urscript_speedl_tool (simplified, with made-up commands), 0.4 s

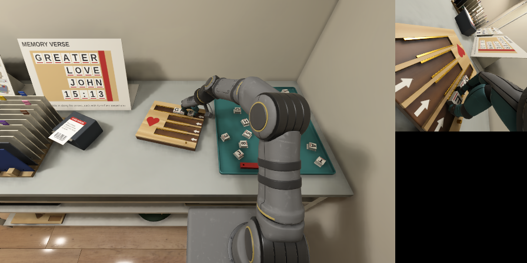R -32 595 558, 6 97 23, -97 0 24, 15, tips 13 18 105, 13 54 106, 5 38 52. Base. Head 0 53. Camera 633, 0 79 61, 100 0 0

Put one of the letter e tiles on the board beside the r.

speedl(in_tool([-0.012, -0.014, -0.060, 0.02, 0.00, 0.06]), a=5)
rq_move(177)
set_thumb([0.000, -0.022, 0.000])
set_index([0.000, 0.029, 0.001])
set_middle([0.000, -0.003, 0.010])
set_base([0.000, 0.000, 0.000])
set_head([0.00, 0.00])
